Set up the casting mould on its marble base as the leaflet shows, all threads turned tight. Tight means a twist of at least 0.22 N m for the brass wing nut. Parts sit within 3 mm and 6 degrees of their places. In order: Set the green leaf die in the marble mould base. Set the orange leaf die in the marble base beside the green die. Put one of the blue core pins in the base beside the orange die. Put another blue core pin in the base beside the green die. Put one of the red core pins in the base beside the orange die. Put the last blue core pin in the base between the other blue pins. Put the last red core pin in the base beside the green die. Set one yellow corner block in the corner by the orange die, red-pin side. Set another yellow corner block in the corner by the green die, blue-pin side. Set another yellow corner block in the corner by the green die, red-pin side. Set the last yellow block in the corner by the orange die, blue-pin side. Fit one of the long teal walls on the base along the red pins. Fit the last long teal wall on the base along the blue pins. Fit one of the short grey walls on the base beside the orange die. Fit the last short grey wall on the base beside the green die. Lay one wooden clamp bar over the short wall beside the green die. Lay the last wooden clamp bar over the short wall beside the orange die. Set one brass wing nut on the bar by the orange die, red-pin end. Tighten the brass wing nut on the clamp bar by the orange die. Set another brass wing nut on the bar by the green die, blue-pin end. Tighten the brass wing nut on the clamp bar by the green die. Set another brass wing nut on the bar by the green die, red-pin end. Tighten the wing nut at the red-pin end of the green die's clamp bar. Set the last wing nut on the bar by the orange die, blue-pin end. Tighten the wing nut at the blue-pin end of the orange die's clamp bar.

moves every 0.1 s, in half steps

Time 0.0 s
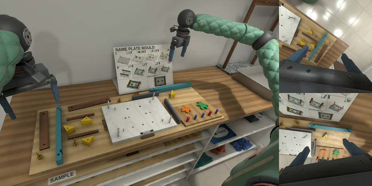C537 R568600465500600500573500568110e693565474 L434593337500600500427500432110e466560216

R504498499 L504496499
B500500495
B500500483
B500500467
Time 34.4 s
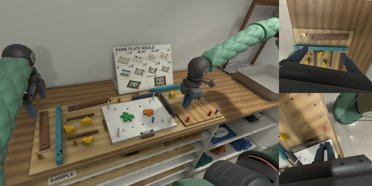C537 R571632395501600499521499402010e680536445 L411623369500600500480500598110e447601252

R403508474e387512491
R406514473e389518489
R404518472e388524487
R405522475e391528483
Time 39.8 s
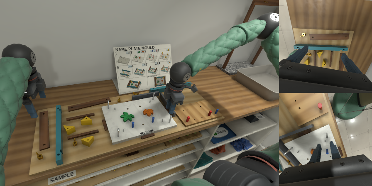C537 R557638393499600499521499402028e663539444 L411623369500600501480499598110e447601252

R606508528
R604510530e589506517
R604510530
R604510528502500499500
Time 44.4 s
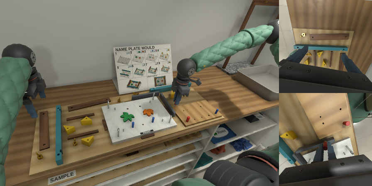C537 R565643416500600499521499402013e683546450 L411623369500600500480500598110e447601252

R395498507e395520499
R397498508e398522496
R396498510e397526491
R394500509e395532489
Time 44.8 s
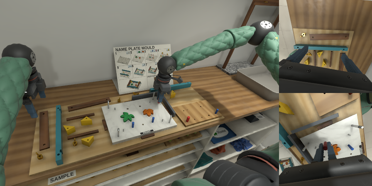C537 R542643418500600499521499402013e662549449 L411623369500600500480500598110e447601252

R397504508e398532485
R400510509e399534482
R413516508
R443522505
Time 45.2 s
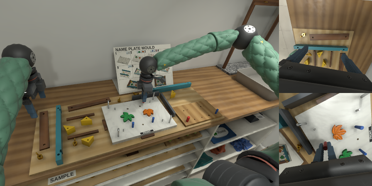C537 R523646420500600499521499402013e643555445 L411623369500600500480500598110e447601252

R470524502
R491514502
hold
hold
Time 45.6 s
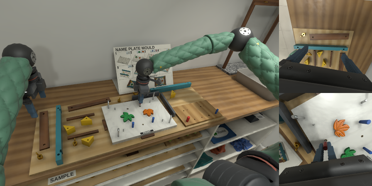C537 R519650420500600500521500402013e639558445 L411623369500600500480500598110e447601252

R502498499
hold
hold
hold
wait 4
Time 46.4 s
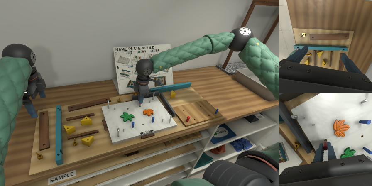C537 R519650420500600500521500402013e638558445 L411623369500600500480500598110e447601252

hold
R502500499
R505504497499500502500
R505506497
R502506499
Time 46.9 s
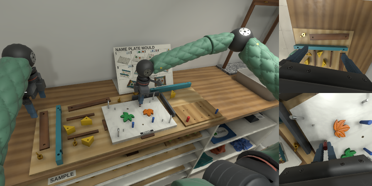C537 R519651420499600500521500402013e639558445 L411623369500600500480500598110e447601252

R502508499
R502510499
R502510499
R502508499
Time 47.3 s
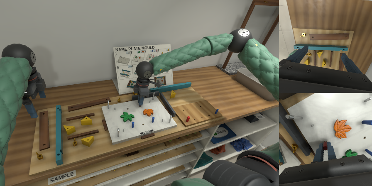C537 R519654420499600499521500402013e638560445 L411623369500600501480500598110e447601252

R502504499
R502502499
R502498499500500500510
hold
